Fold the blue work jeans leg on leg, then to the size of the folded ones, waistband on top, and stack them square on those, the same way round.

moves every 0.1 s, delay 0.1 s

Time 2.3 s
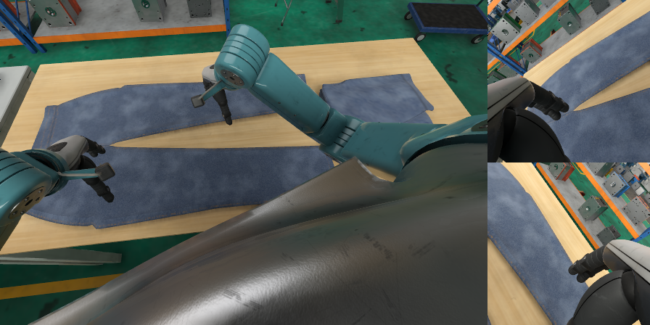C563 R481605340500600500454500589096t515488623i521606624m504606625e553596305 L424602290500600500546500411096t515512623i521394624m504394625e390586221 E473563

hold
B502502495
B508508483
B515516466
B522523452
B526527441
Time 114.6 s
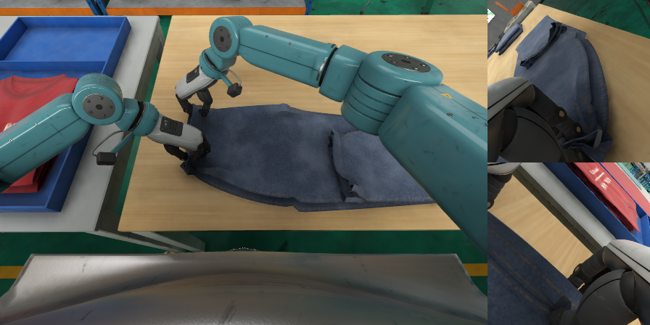C563 R467611339501600500400501497001t515534624i521552624m503549625e549555302 L469611304507600500400507497002t514468624i525454624m504449624e386576265 E500563

R509470501500500502500t502521493m502492497 L507470499500500501500t503476492i495512494m500507497
R511468501500500502500 L509469500i497514494
R513468501499500502500i498489495 L512469500500500501500
R514468501499500502500t502522492i498488495m500491495e517485503 L513470500t505475492m501507497
R514469501500500502500i498488495e518484502 L514470500500500501500
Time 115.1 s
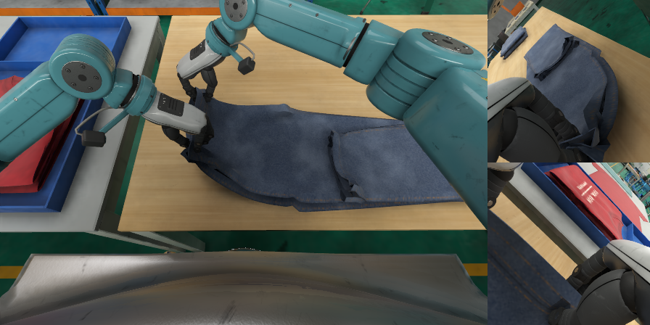C563 R473595339498600500400498497001t516534624i522551624m505549626e558549304 L474595304505600500400505497002t512468624i520452625m503450625e390571274 E500563

R515470501500500502500 L516471500
R517471501500500502500i497488495m502491496 L517472500
R518471501500500503500t502523492 L517472501
R519472501 L518473501
R520473501499500502500i499487495 L519474500
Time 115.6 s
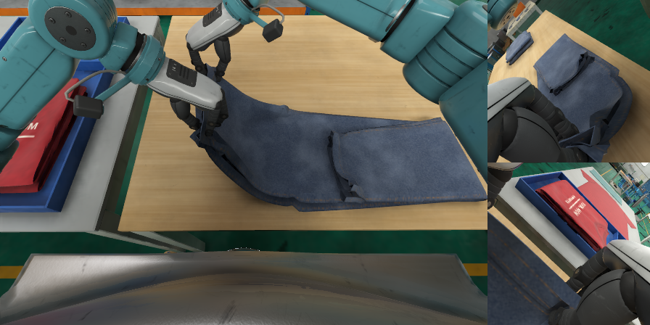C563 R481580340494600500400494497000t515534625i520551625m503548626e567543304 L482579305504600500400504497002t512467625i520452625m504450625e399566286 E500563

R521473501499500502500 L520474500
R521475501500500502500t502524491i500486494 L520476500
R519479500500500502500 L519480500
R515484501e512491498 L514485500
R511488501 L510489500500500500500
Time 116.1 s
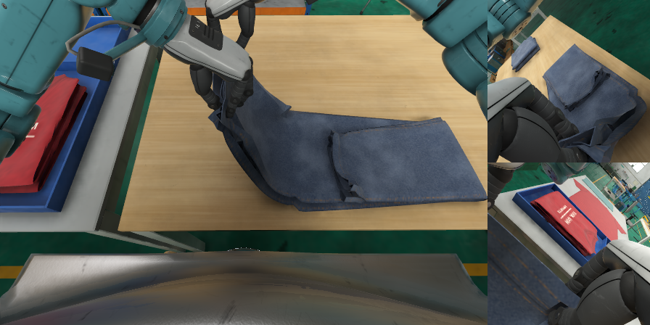C563 R491567340490599500401490497000t516534625i521550625m504548626e576539303 L493567305504600500400504497002t512467625i520452625m504450625e409559295 E500563

R507493501 L506493500
hold
hold
hold
hold
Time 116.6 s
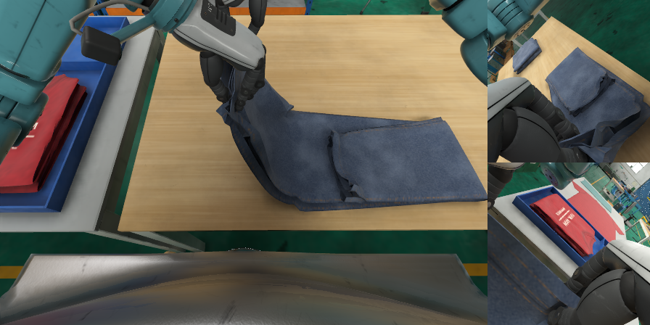C563 R494565340490600500401490497000t516534625i522550625m504548626e577538303 L495565305504600500400504497002t512467625i520452625m504450625e411557296 E500563

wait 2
B500499500
B500494500
B500485500
R502499500500500501500 B500474500
B500465500
R502500500 B500457500
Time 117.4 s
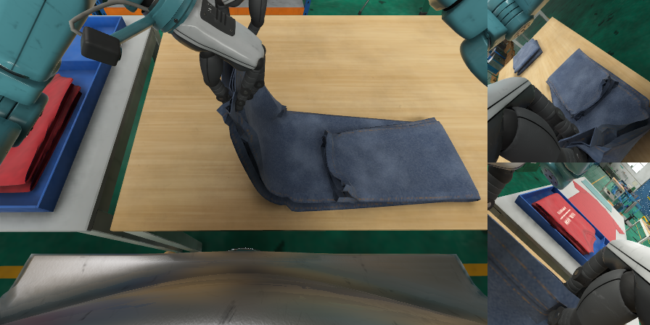C563 R494565340490599500401490497000t516534625i522550625m504548626e580538303 L495565305504600500400504497002t512467625i520452625m504450625e414558296 E500563

B501450501
B501444501
B500439501
B500435500
B500434500
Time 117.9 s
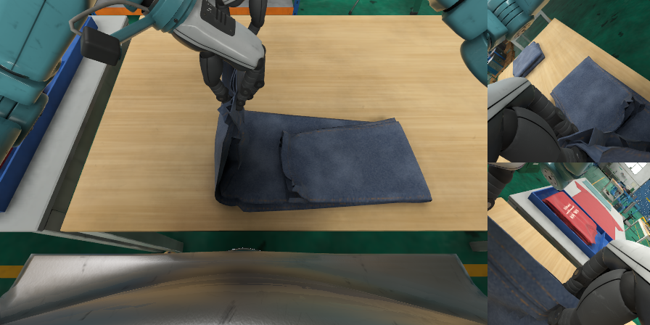C563 R494565340489599500401489497000t516534625i522550625m504548626e581538302 L495565305504600500400504497002t512467625i520452625m504450625e415557296 E500563

B500434501
B501435501
B501437501
B500441500
B500447500
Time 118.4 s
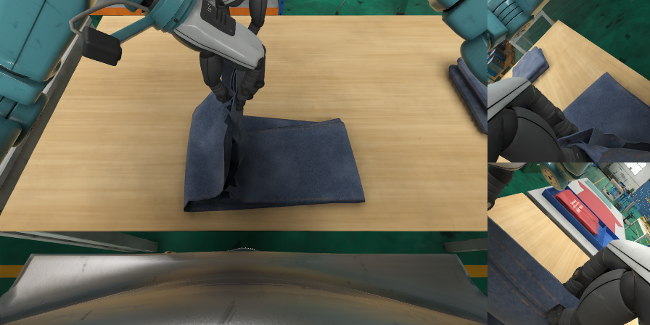C563 R494565340489599500401489497000t516534625i522550625m504548626e580538302 L495565305504600500400504497002t512467625i520452625m504450625e414557296 E500563

B500454500
B500462501
B500470501
B500479500
B500489500
